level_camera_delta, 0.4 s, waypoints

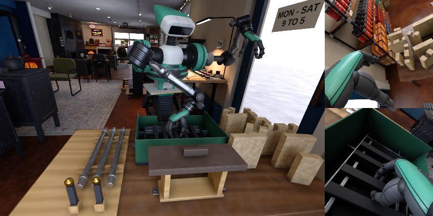R 89 412 644, 4 98 -17, -99 3 -10, 28, tips 15 25 124, 24 69 125, 6 68 124, -10 40 62, -22 40 56. L 511 30 935, 1 100 0, -41 0 91, 96, tips 15 12 123, 21 -106 124, 4 -106 125, -13 -107 122, -28 -104 102. Base. Camera 455, 2 38 92, 100 -4 0

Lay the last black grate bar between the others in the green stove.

R498477500500500500503t500500500i499500500m500506501r500500503l501499503 L499500500 B500500500
